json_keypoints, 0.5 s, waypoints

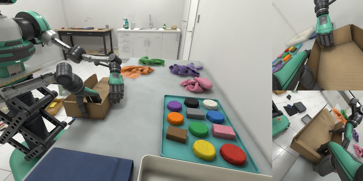R 566 -159 847, 16 -17 -97, 0 98 -18, 31, tips 16 27 123, 21 73 125, 4 73 125, -12 71 122, -27 71 109. L 616 -8 840, -8 -26 -96, -45 87 -19, 96, tips 16 27 115, 22 -119 115, 4 -120 117, -12 -121 113, -28 -116 93. Base. Camera 879 -609 1228, -18 86 -47, 98 21 0
{"right": {"points": [547.7, -138.3, 963.7, 566.5, -184.4, 851.6, 566.3, -134.2, 842.5], "thumb": [15.6, 27.0, 122.9], "index": [21.4, 72.9, 125.4], "middle": [4.4, 72.9, 124.9], "ring": [-12.4, 71.5, 121.6], "little": [-27.1, 71.2, 109.1]}, "left": {"points": [626.3, 22.7, 955.5, 590.1, 42.6, 828.8, 642.0, -58.7, 851.1], "thumb": [15.8, 26.8, 114.8], "index": [21.8, -119.4, 115.4], "middle": [4.1, -119.9, 116.9], "ring": [-12.3, -120.6, 113.1], "little": [-28.0, -116.1, 93.3]}, "base": [0.0, 0.0, 0.000]}

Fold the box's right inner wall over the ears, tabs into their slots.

{"right": {"points": [549.0, -138.2, 962.9, 567.6, -180.8, 850.1, 567.4, -137.1, 842.3], "thumb": [15.6, 29.0, 123.0], "index": [20.4, 68.6, 124.5], "middle": [4.4, 69.9, 124.9], "ring": [-12.4, 70.1, 121.6], "little": [-27.1, 69.2, 109.1]}, "left": {"points": [621.8, 25.6, 943.3, 588.6, 42.4, 815.3, 638.0, -59.2, 841.7], "thumb": [7.8, 20.8, 116.8], "index": [23.7, -118.9, 115.9], "middle": [3.7, -119.0, 117.1], "ring": [-12.4, -120.8, 113.0], "little": [-28.3, -117.6, 92.7]}, "base": [0.3, 0.0, 0.001]}
